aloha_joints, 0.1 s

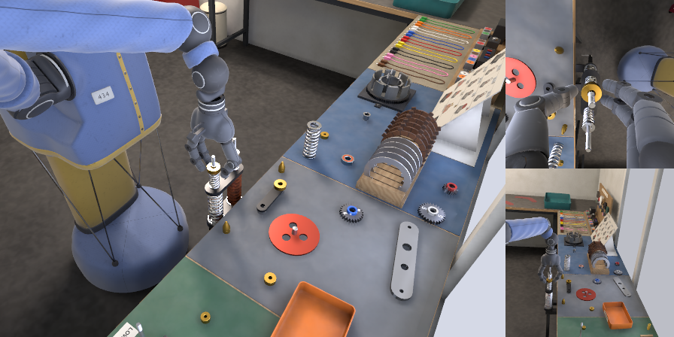R joints 138 30 -119 117 -69 35 -5, 640 -113 131, 0 0 -100, -100 2 0, 41, tips 0 -32 177, 15 31 178, -15 31 178. Torso joints 459. Base. Camera 1089 -664 782, -38 63 -68, 84 54 3
[2.416, 0.516, -2.079, 2.046, -1.198, 0.617, -0.091, 0.27, 0.000, -0.032, 0.177, 0.015, 0.031, 0.178, -0.015, 0.031, 0.178, 0.459, 0.000, 0.000, 0.000]

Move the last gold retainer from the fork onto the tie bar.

[2.416, 0.516, -2.079, 2.046, -1.198, 0.617, -0.091, 0.23, 0.000, -0.027, 0.177, 0.015, 0.025, 0.178, -0.015, 0.026, 0.178, 0.459, 0.000, 0.000, 0.000]
